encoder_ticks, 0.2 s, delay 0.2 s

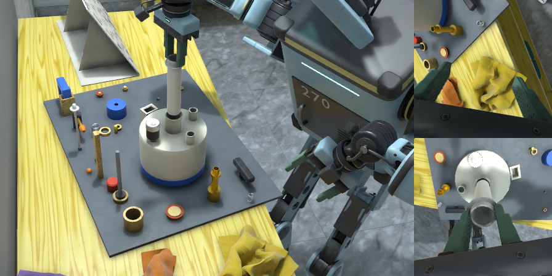R joints 149 55 -93 110 -62 107 62, 404 -277 1188, 1 0 -100, -6 -100 0, 34. L joints 111 58 -78 143 89 -66 106, 343 112 1031, 16 -50 -85, -27 81 -53, 90. Torso joints 435. Base. Camera 1127 541 1911, -54 -52 -67, -73 68 6
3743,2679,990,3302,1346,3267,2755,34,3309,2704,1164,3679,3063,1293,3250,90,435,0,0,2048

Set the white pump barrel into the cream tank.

3734,2686,988,3316,1338,3256,2759,0,3309,2704,1164,3679,3063,1293,3250,90,435,0,0,2048
